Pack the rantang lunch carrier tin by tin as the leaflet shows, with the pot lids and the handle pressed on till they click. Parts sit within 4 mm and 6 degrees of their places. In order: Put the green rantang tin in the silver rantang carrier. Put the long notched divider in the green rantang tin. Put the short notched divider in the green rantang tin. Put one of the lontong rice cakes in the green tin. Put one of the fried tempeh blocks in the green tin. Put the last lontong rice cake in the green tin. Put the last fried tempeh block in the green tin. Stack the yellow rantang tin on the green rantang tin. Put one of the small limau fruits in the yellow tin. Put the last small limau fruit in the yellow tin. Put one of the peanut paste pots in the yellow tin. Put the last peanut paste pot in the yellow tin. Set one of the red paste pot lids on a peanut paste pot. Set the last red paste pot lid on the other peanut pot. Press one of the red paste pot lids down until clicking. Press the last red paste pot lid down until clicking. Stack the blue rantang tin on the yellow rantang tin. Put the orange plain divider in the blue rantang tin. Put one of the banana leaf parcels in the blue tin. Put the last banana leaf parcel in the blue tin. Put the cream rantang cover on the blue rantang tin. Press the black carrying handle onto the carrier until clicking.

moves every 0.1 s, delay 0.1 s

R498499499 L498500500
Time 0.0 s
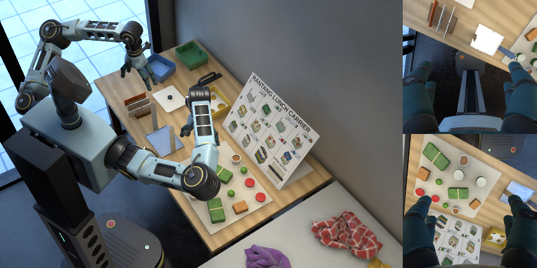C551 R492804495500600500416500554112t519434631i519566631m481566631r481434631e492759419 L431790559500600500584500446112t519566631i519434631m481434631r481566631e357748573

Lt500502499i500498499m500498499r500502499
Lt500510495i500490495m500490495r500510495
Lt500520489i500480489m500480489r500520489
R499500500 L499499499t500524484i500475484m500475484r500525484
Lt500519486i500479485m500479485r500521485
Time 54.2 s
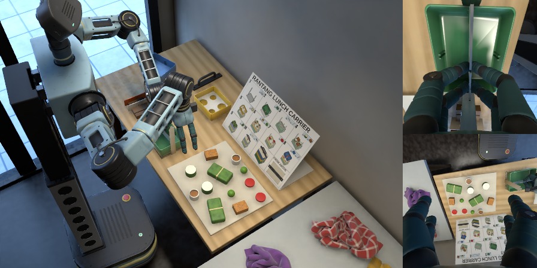C551 R477769473500600500459500591112t519434631i519566631m481566631r481434631e436724409 L449857552499600501417499444000t519506630i519494630m481494630r481506630e417766611

L498498502
hold
hold
hold
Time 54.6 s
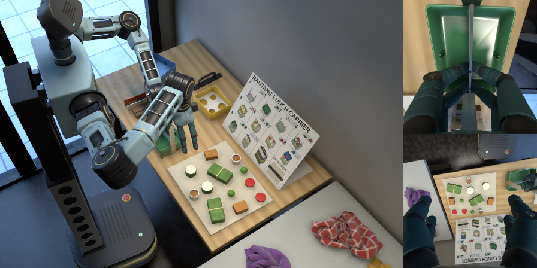C551 R477769473500600500459500591112t519434631i519566631m481566631r481434631e436724409 L449857552499600500417499444000t519506630i519494630m481494630r481506630e417766611

L498500501501500500500
hold
L499500501501500500500
L499501501501500500500
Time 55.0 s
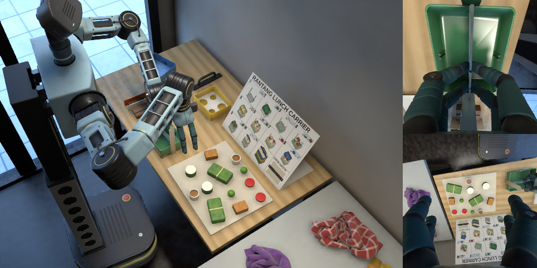C551 R477769473500600500459500591112t519434631i519566631m481566631r481434631e436724409 L449857552499600500417500444000t519506630i519494630m481494630r481506630e417766611

L499501501501499500500i500534474r500466475
L499501502
L499501503
L498501503500502500500
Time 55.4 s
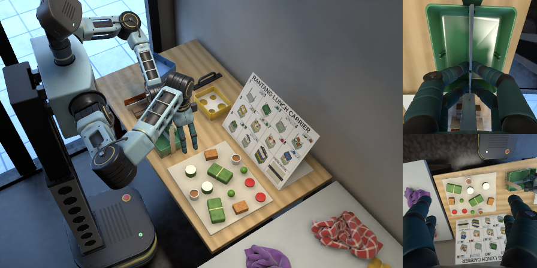C551 R477769473500600500459500591112t519434631i519566631m481566631r481434631e436724409 L449858552499600501418500443000t519506630i519494630m481494630r481506630e417766611

L498501503
L497501503
L496501502
L496501501500498500500
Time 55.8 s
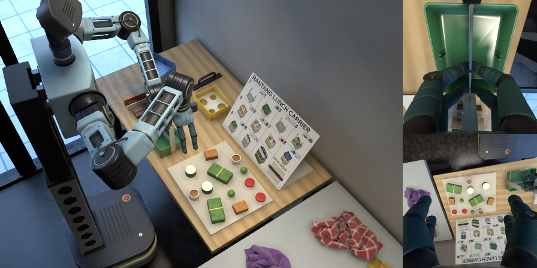C551 R477769473500600500459500591112t519434631i519566631m481566631r481434631e436724409 L449858553499600501417500444000t519506630i519494630m481494630r481506630e417766611

L496501501
L496500500
L497500499500501500500
L498501499500503500500
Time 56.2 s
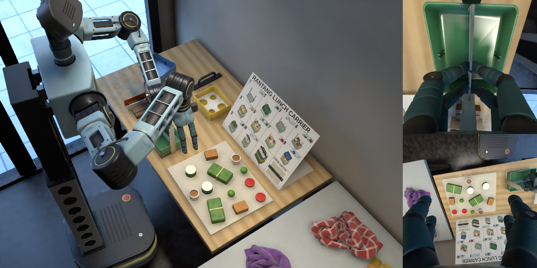C551 R477769473500600500459500591112t519434631i519566631m481566631r481434631e436724409 L448858552499600501418500443000t519506630i519494630m481494630r481506630e417766611

L500501499500502500500
L500501500500500500500
L500500501
L499500502500499499500
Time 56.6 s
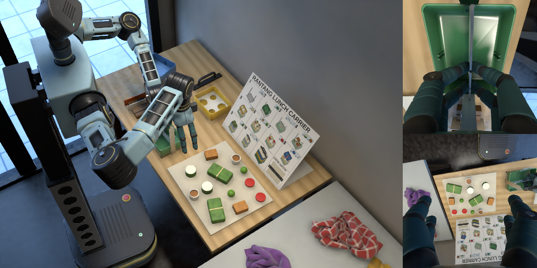C551 R477769473500600500459500591112t519434631i519566631m481566631r481434631e436724409 L448859552499600502417500445000t519506630i519494630m481494630r481506630e417766610

hold
hold
hold
hold
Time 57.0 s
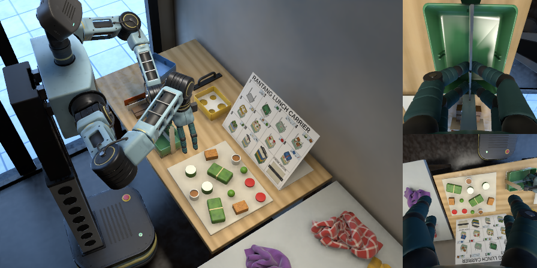C551 R477769473500600500459500591112t519434631i519566631m481566631r481434631e436724409 L448859552500600502417501444000t519506630i519494630m481494630r481506630e417766611

hold
L498502502
L498504502
L498506502
L498507502
L498509502
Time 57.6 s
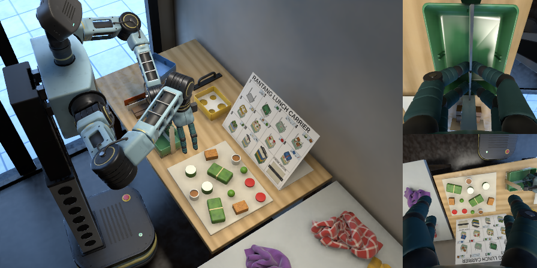C551 R477769473500600500459500591112t519434631i519566631m481566631r481434631e436724409 L448859552500600501417501444000t519506630i519494630m481494630r481506630e417766611

L499499501
hold
hold
hold
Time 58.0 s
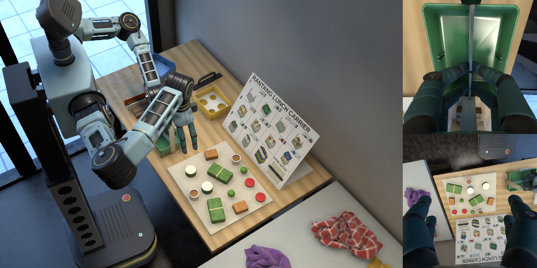C551 R477769473500600500459500591112t519434631i519566631m481566631r481434631e436724409 L449859552500600501417501444000t519506630i519495629m481494630r481506631e417767611

hold
L498500501
L498499501
L498494501
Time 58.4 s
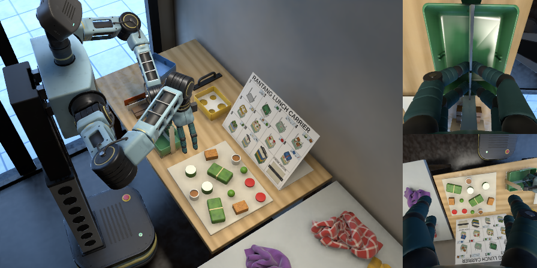C551 R477769473500600500459500591112t519434631i519566631m481566631r481434631e436724409 L449859552500600501417501444000t519506630i519495629m481494630r481506631e417766611

L498489501
L498484501
L498484501499500500500
L498487501496500498500
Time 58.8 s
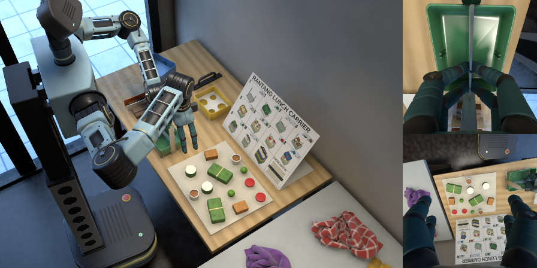C551 R477769473500600500459500591112t519434631i519566631m481566631r481434631e436724409 L448856553500600501417501444000t519506630i519495630m481494630r481506631e417764612

L498492501493499497500
L498496501494499497500
L499498501496500498500
L499499500
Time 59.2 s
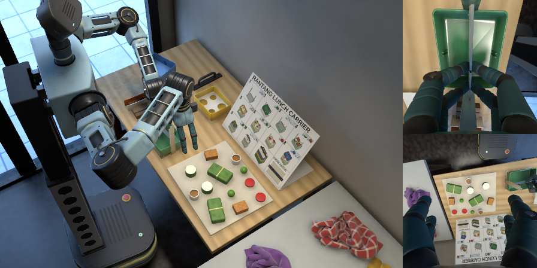C551 R477769473500600500459500591112t519434631i519566631m481566631r481434631e436724409 L448853553503600495418500443000t519506630i519494630m481494630r481506631e414763616

hold
hold
L499494499501500501500
L501489499502500501500
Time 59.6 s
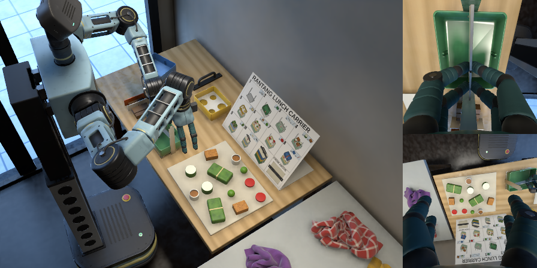C551 R477769473500600500459500591112t519434631i519566631m481566631r481434631e436724409 L448853552503600495417500444000t519506630i519494630m481494630r481506631e414763616

L507484501503500502500
L514483505503500503500
L522487512503500503500
L529493518503500503500
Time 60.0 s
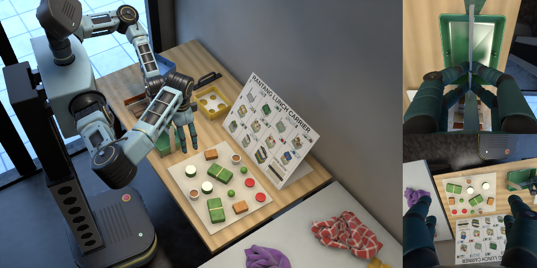C551 R477769473500600500459500591112t519434631i519566631m481566631r481434631e436724409 L451848553501600498417499444000t519506630i519495630m481494630r481506631e416760614

L533498522503500503500
L534500523503500503500
L533504522503500503500
L531509520504500503500
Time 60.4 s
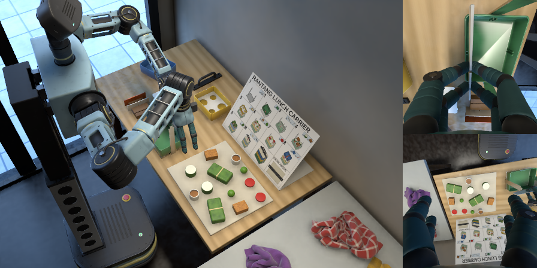C551 R477769473500600500459500591112t519434631i519566631m481566631r481434631e436724409 L463847560496600501417497444000t519506630i519495630m481494630r481506631e418761611

L529515519504500504500
L528520517505500504500
L528524516505500505500
L525527515505501504500t499477486i500534473
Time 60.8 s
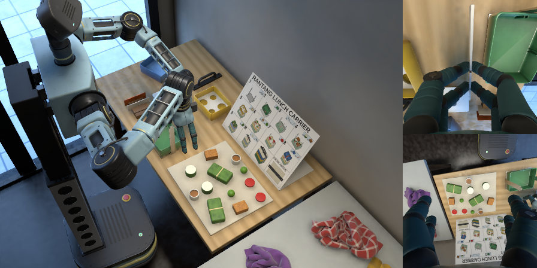C551 R477769473500600500459500591112t519434631i519566631m481566631r481434631e436724409 L473852567490599506418495443000t519506630i519495630m481494630r481506631e422766602

L517531511
L508533506502500500500
L502530502
L499523501501500499500
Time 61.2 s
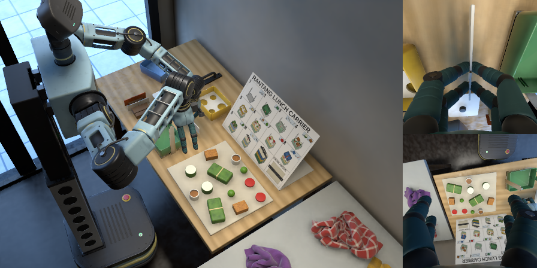C551 R477769473500600500459500591112t519434631i519566631m481566631r481434631e436724409 L479863570486599509418493443000t518506630i519495629m481494630r481506631e423774590

hold
L498505500
hold
hold
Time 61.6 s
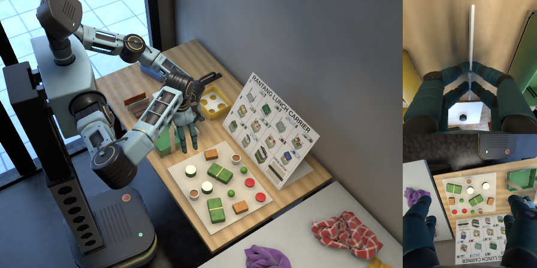C551 R477769473500600500459500591112t519434631i519566631m481566631r481434631e436724409 L479867570487599510418494444000t518506630i519495629m481494630r481506631e423776587

hold
hold
L499502500
L499504500
L499505500
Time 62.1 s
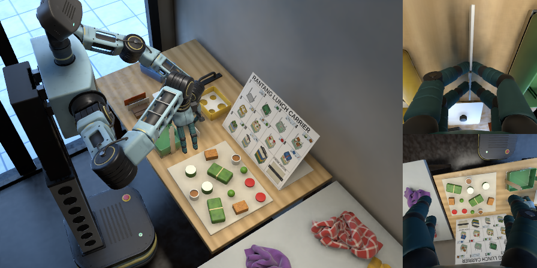C551 R477769473500600500459500591112t519434631i519566631m481566631r481434631e436724409 L479868570487599510418495444000t518506630i519495629m481494630r481506631e423776587

L498505500
hold
hold
hold
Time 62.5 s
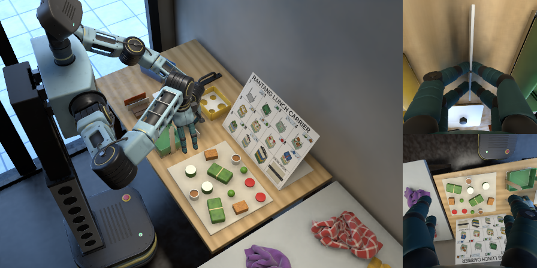C551 R477769473500600500459500591112t519434631i519566631m481566631r481434631e436724409 L479870570487599510418495444000t519507630i519494630m481494630r481507631e423777585

Lt500482490i500527481m500526483r500473483
Lt500494497i500510495m500510495r500490495
Lt500501500i500499500m500499500r500501500
Lt500503500i500497500m500497500r500503500
Lt500504500i500495500m500495500r500505500
Lt500506500i500493500m500493500r500506500
Li500494501
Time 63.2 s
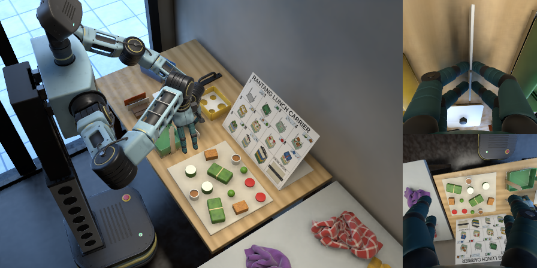C551 R477769473500600500459500591112t519434631i519566631m481566631r481434631e436724409 L479870570487599510418495444004t519510631i519491630m481490630r481511631e423777585

Li500496501
Lm500499501
hold
hold
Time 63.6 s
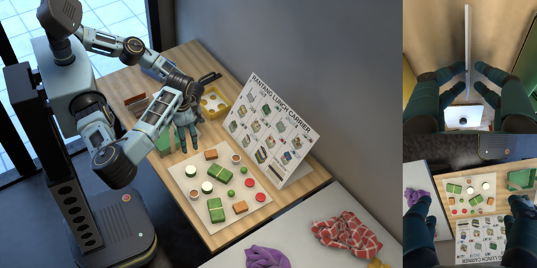C551 R477769473500600500459500591112t519434631i519566631m481566631r481434631e436724409 L479870570487599510418495444012t519515631i519486631m481486631r481515631e423777585

hold
L498499501499500499500
L497499502497500496500
L496499504495501493500
L494499505493501491500
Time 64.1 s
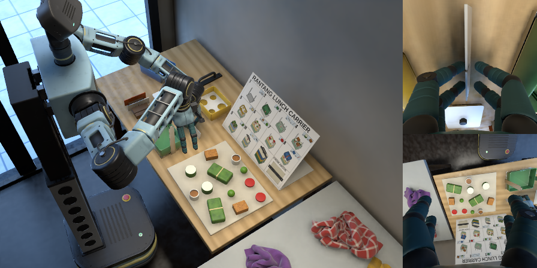C551 R477769473500600500459500591112t519434631i519566631m481566631r481434631e436724409 L479870570489599508417496444013t519515631i519486631m481486631r481515631e422776590

L494499505492501490500
L495499503494500493500
L497499502
hold
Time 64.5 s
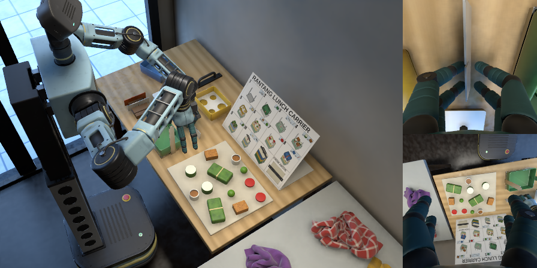C551 R477769473500600500459500591112t519434631i519566631m481566631r481434631e436724409 L478870571500600501417500445013t519515631i519486631m481486631r481515631e419775600

hold
hold
Lt500496500i500504500m500505500r500495500
hold
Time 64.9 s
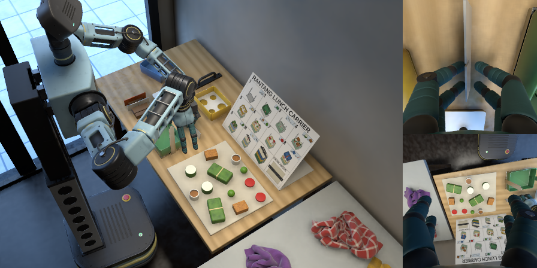C551 R477769473500600500459500591112t519434631i519566631m481566631r481434631e436724409 L478870571500600500417500444012t519515631i519486631m481486631r481515631e419775601

Lt500496500i500504500m500506500r500495500
Lt500495500i500504500m500506500r500495500
Li500504500m500506500r500495500
Lt500495500i500504500r500495500
